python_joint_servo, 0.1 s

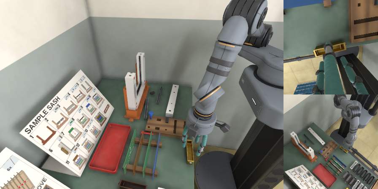R joints 63 -118 56 105 -6 22 21, 340 162 832, 0 0 -100, 49 -87 0, 61. Torso joints 825. Base. Camera 478 600 1468, 14 -76 -64, -99 -15 -3
arm.servo_j([1.098, -2.066, 0.972, 1.832, -0.108, 0.390, 0.362])
arm.gripper.move(0.061)
torso.move(0.825)
base.move(0.000, 0.000, 0.000)

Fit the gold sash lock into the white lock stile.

arm.servo_j([1.099, -2.064, 0.971, 1.833, -0.100, 0.388, 0.352])
